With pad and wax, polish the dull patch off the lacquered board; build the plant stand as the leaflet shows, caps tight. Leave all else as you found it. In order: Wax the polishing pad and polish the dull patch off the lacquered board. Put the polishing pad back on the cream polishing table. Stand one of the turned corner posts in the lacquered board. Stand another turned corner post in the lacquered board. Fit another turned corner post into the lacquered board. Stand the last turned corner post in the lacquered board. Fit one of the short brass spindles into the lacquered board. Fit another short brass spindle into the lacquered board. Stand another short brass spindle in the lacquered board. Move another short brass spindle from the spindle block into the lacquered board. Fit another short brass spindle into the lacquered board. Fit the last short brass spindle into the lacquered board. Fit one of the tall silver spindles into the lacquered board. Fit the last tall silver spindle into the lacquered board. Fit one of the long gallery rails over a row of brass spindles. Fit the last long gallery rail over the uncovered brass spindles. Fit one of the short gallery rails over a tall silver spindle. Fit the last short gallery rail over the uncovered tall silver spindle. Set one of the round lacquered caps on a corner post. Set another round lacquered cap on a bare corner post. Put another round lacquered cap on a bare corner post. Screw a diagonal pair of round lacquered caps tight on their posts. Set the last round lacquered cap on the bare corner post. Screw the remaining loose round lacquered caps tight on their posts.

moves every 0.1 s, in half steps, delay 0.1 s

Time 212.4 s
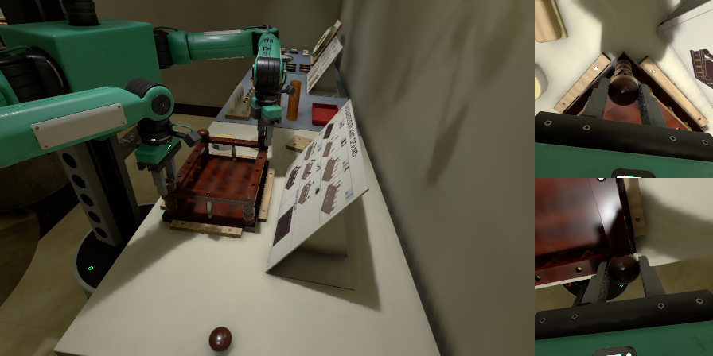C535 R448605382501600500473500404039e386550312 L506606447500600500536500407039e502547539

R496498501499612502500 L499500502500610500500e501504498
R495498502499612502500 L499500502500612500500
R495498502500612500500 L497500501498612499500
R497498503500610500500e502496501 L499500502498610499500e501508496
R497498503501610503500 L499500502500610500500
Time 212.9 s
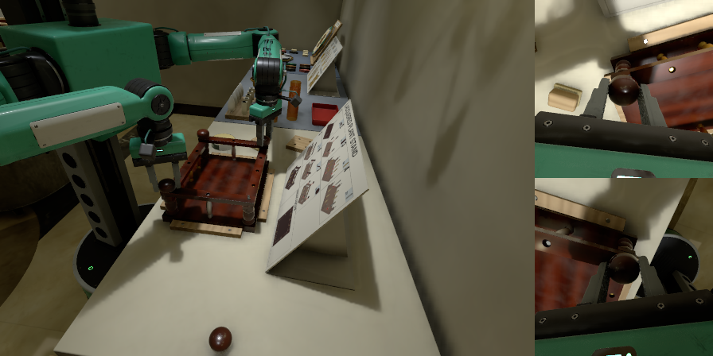C535 R448605382501600499403501475039e386549312 L506606447501600500437500422039e503549539

R497498503502612501500 L499500502500612500500
R497498503500610500500e502494501 L499500504500610500500e500506500
R497498503499610502500 L499500504500612500500
R499498504502612501500 L499500504500612500500e501506498
R499498504502612501500 L499500504500612500500
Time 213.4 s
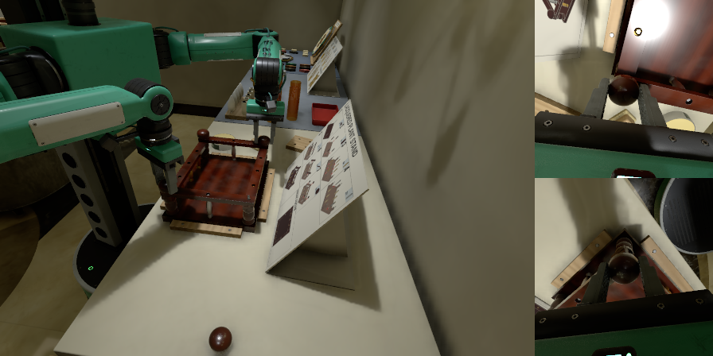C535 R448605382501600499429501570039e386547313 L506606447501600500401501515039e503550539

R499498504501612503500e504494501 L499500504500610500500e500504500
R499498504501612503500 L499500504500610500500
R499498504500612500500 L501500504500612500500
R501498504500610500500e502494501 L501500503500612500500e502504501
R501498504500612500500 L501500503500612500500
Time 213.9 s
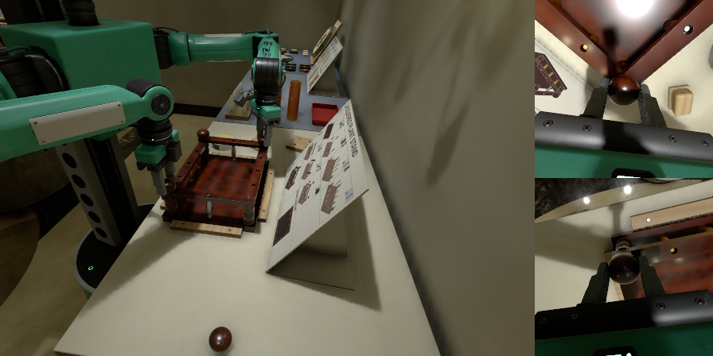C535 R448605382500600499526500597039e386547313 L506606447500600500463500593039e503552539

R501498503500610500500 L501500503500610500500
R501498503500610500500e502494501 L501500503498610499500e501502498
R501498503500612500500 L501500503498610499500
R501498503500610500500 L501500503498610499500
R499498502500612500500e502494501 L501500503498612499500e497504501
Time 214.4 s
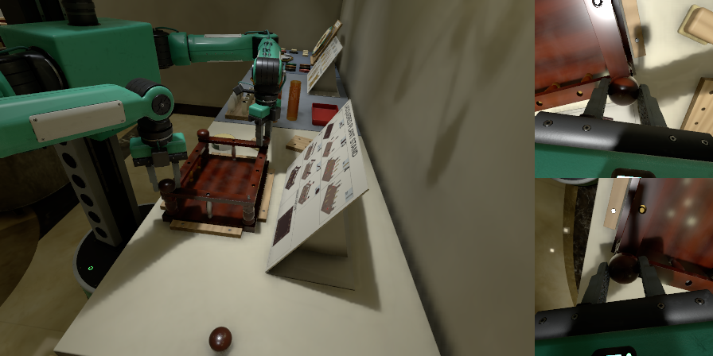C535 R448605382500600499597500526039e386545313 L506606447500600500562500579039e503552539

R499498502500604500500 L499500502498604499500
R499498502500564500500 L499500502498564499500
R499498502500522500500 L499500502500522500500
hold
L499500502500500500500
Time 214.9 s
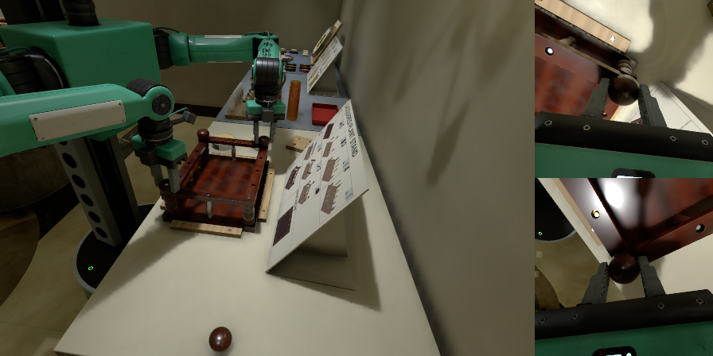C535 R448605382501600499590499457039e386544313 L506606447501600500598499519039e503553539

R499498502500500500511 L499500502500500500512
hold
hold
hold
R497498501500492500500 L497496501500492500500
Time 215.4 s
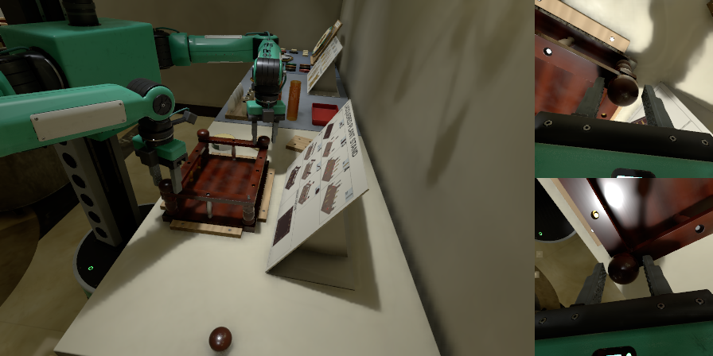C535 R449605382500600499590499457050e386544313 L506606447500600500598500519051e503553539

R497498501500454500500 L497498501500454500500
R497498501500412500500e502502501 L498498499500412500500e501496498
R497498501500392500500 L498498499500392500500
R497498501501390498500 L497498501500390500500
R497500501501390498500e502506501 L497498501500390500500e499496497
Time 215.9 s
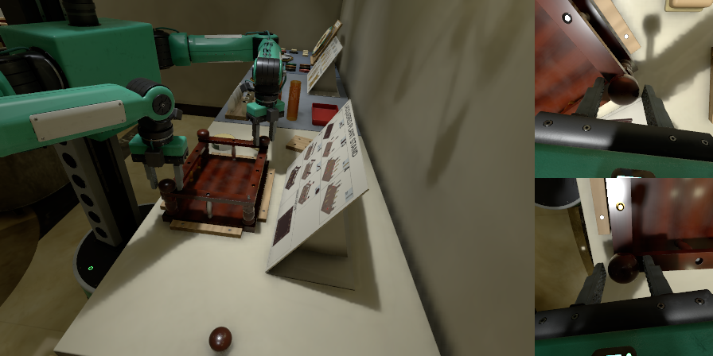C535 R448605382500600500599500511050e386545313 L506606447500600500573500568051e503552539

R499498502500390500500 L499498502500390500500
R499498502500388500500 L500498500500388500500
R497500501500390500500e502504501 L500500500500390500500e501494496
R497498501501390498500 L498498499500390500500
R497496501501388498500 L497496501500390500500
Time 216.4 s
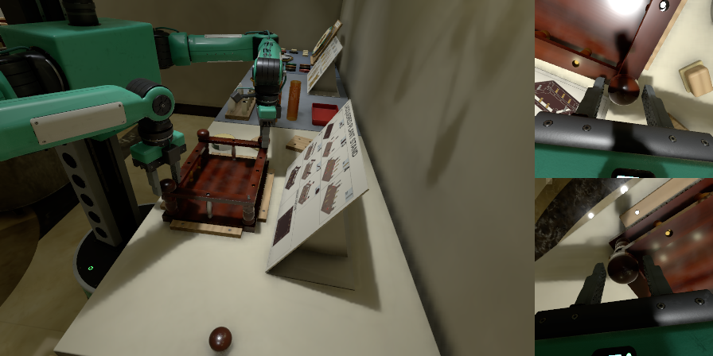C535 R448605382500600500541500591050e386546313 L506606447500600500479500598051e503551539

R497498501498390499500 L497498501502390501500
R497500501498390499500e504502501 L500500500500390500500e501498496
R497500501500388500500 L500500500500388500500
R498498499500390500500 L499498502500388500500e500496500
R500498500500390500500 L499498502500390500500
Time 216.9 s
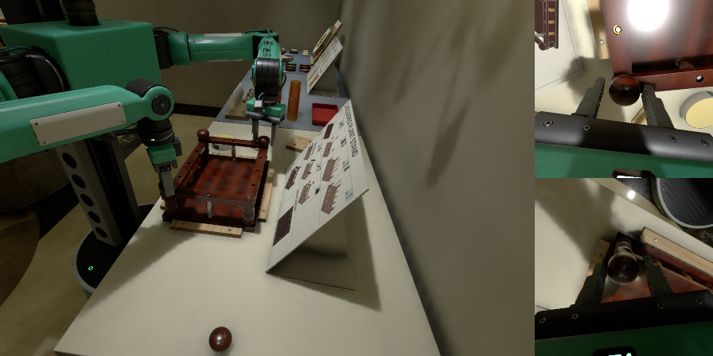C535 R448605382500600499441501581050e386547313 L506606447501600500405501531051e503550539

R500498500501390498500e502502501 L499498502500390500500e498494499
R499498502501388498500 L499498504500388500500
R499498502500388500500 L499498504500388500500
R499498502500390500500e504504501 L499498502500390500500e501496498
R499498502500390500500 L499498502499390502500
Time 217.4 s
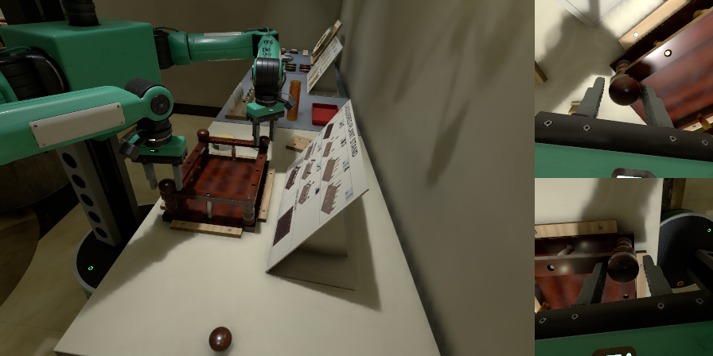C535 R448605382501600500400501490050e386549312 L506606447501600500426501433051e503549539

R497498501500390500500 L497498501500390500500
R499500502500388500500e504504501 L499500502500388500500e500492500
R499498502500390500500 L499498502500390500500
R499498502498388499500 L499496504500390500500
R499498502500388500500e506506502 L497498503500390500500
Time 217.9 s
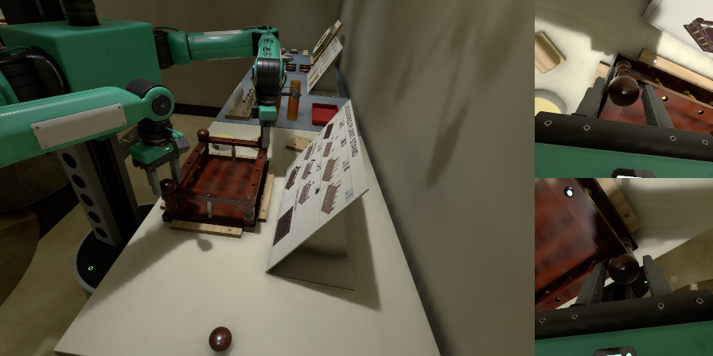C535 R448605382500600500458500409050e386550312 L506606447500600500521500402051e502547539

R499498502500388500500 L497498501500388500500
R499498502501390498500e502500501 L497498501500388500500e499492496
R497498501500398500500 L497498501500396500500
R497498501500434500500 L497498501500434500500
hold
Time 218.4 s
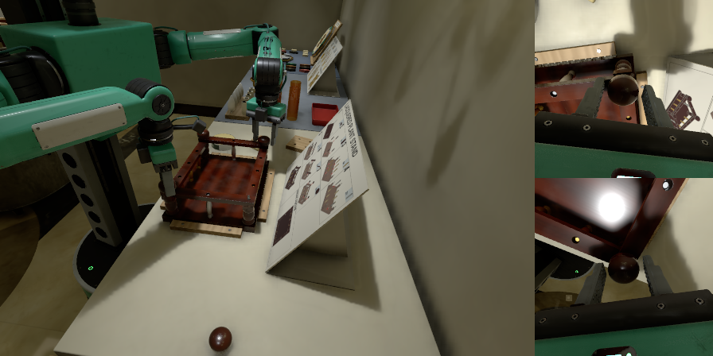C535 R448605382500600500556500417050e386550312 L506606447500600500594500467051e502546539

hold
R499498502498500499460 L499498502499500497460
R499498502498500499460 L499498504499500497460
R497498503500500500460 L497498503500500500460
R497498501500500500490 L499500502500500500490
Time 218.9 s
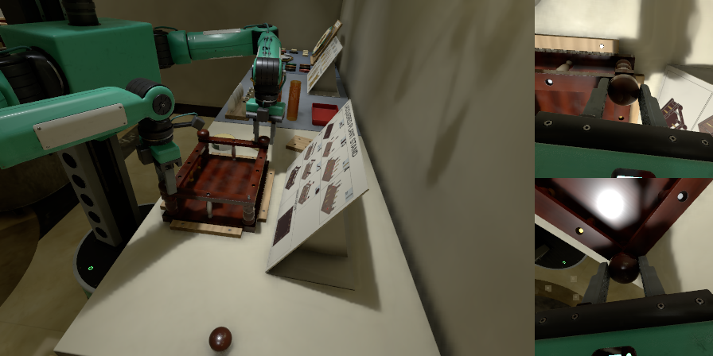C535 R448605382500600499564499423038e387551313 L506606447501600500597499477039e502546539

R497498501500508500490 L499500502500508500490
R497498501500548500490 L499500502500548500490
R497498501500588500500e500496500 L499500502500588500500e501504498
R497498501500606500500 L499500502500606500500
R497498501500612500500 L499500502500612500500
